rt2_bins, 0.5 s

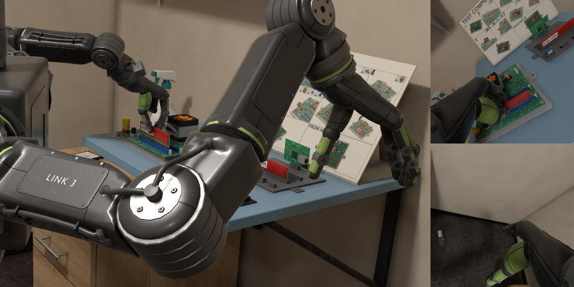R 537 -241 994, 0 0 -100, 100 0 0, 96, tips 15 -12 123, 21 106 124, 4 106 125, -13 107 122, -28 104 102. L 303 484 844, 8 4 -100, -86 -51 -9, 2, tips 16 -38 124, 24 -54 125, 7 -54 125, -10 -42 56, -22 -42 51. Base. Camera 232 -997 1253, 14 95 -28, 99 -13 7

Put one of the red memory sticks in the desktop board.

0 128 128 128 128 128 128 0 128 128 128 128 128 128 128 128 128 128 128 128 128 128 128 129 130 120 123 132 127 255 128 128 128 128 128 128 128 128 128 128 128 128 128 128 128 128 128 128
